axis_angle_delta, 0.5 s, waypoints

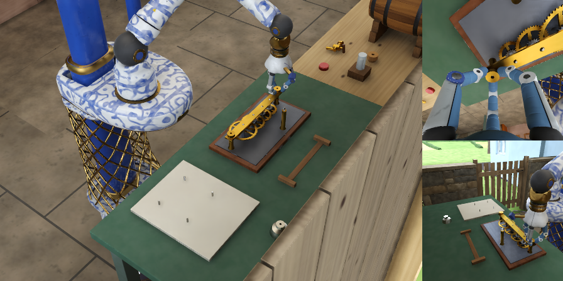R 446 295 907, 0 0 -100, -86 -51 0, 19, tips 0 -18 146, 15 9 146, -14 9 146. Base. Camera 1177 -970 2094, -45 55 -70, 79 61 -4

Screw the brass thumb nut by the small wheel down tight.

position: -0.1 -0.1 0.3; rotation: 0.00 0.00 1.00 15.1; gripper: 2.1; thumb: 0.0 -0.1 0.0; index: 0.1 0.0 0.0; middle: 0.0 0.1 0.0
base: 0.0 0.0 0.0
